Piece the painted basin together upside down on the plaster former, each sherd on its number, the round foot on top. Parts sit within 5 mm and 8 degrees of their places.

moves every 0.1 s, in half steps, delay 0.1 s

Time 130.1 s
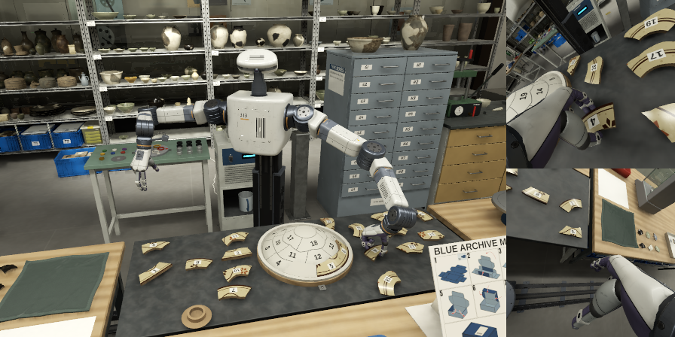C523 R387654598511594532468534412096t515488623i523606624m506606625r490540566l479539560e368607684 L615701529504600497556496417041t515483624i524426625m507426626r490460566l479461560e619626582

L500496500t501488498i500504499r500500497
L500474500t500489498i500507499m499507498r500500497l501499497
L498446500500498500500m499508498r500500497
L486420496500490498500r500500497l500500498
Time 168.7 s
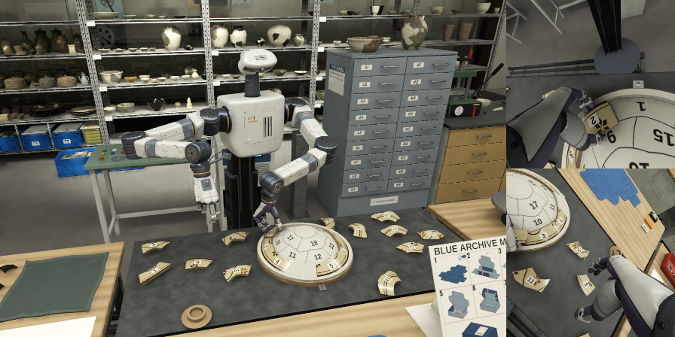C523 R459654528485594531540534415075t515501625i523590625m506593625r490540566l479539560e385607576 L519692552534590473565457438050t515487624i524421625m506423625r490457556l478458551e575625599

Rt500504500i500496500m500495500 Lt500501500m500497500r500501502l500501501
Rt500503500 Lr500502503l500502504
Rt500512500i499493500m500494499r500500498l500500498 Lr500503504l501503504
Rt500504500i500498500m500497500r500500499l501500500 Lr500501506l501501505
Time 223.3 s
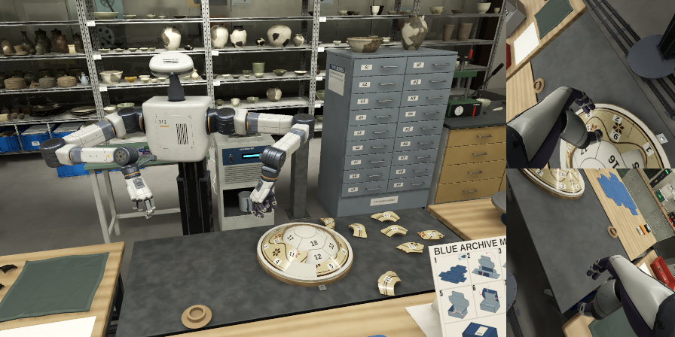C523 R396665547485598509570518431055t515512624i524581625m507582625r490540566l478539560e305616577 L511664544536592514585461536042t516482624i524425625m507425626r490460566l479461560e554603614

R634530497492452492500 L468468470496406504500
R632530497494458492500 L468470472496412504500
R630530495494460492500 L470472474498422502500
R628528495496464492500 L472472476498432502500e494500472
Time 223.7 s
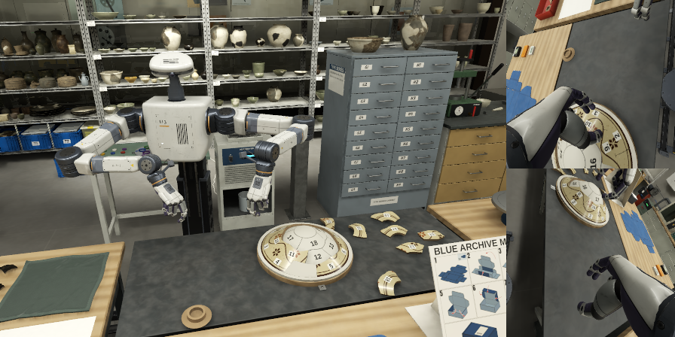C523 R424672547487599500590511458055t515512624i524581625m507582625r490540566l478539560e326621566 L504658539518593531547464581042t516482624i524425625m507425626r490460566l479461560e553604611

R614526495496472494500 L474476478498446502500e492498472
R598524498498478494500 L476480482498460500500e492498472
R574520496498484494500 L484490490498478500500
R552518496498490496500 L494496496
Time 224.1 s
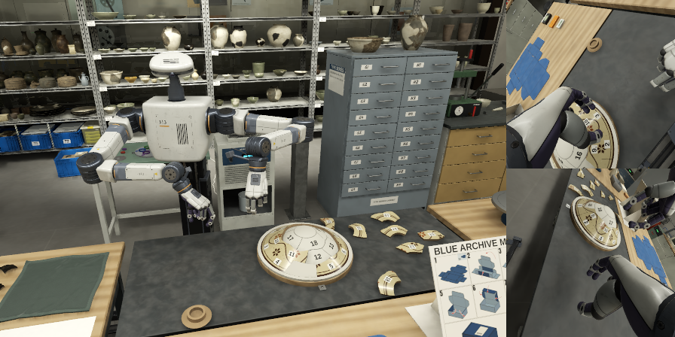C523 R449677546492600495597507478055t515512624i524581625m507582625r490540566l478539560e347625561 L498653534504594534512466593042t516482624i524425625m507425626r490460566l479461560e551604605

R526512498
hold
hold
hold
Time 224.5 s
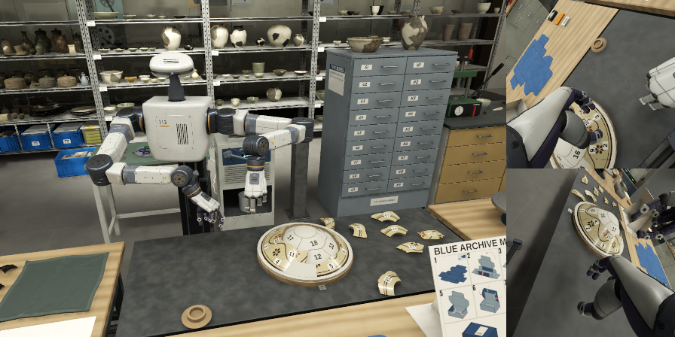C523 R456680545493600494598505483055t515512624i524581625m507582625r490540566l478539560e353627561 L498652534503594533508466594042t516482624i524425625m507425626r490460566l479461560e551604605

R500500500 B499503501
B497509504
B495518507
B493528511
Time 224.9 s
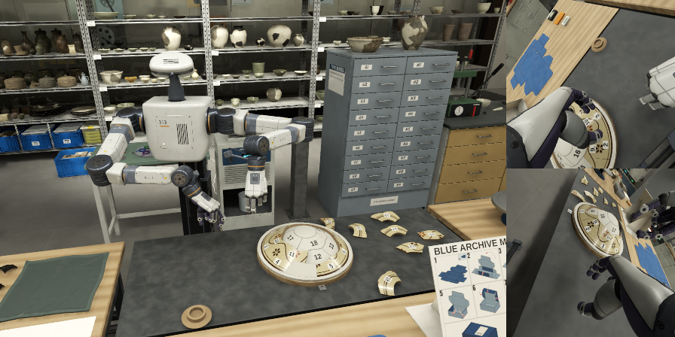C523 R457680546494600494598505483055t515512624i524581625m507582625r490540566l478539560e355627561 L499652534503594534508466594042t516482624i524425625m507425626r490460566l479461560e553604606

B490538515
B488546518
B487552521
B486559523
